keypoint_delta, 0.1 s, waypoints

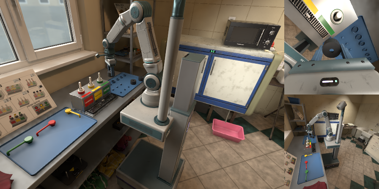R -219 479 1082, 1 100 0, -49 1 87, 55. Base. Camera 1483, 2 52 85, 100 -5 0

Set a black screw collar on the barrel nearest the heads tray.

R463464460519500532481500469 B500500500
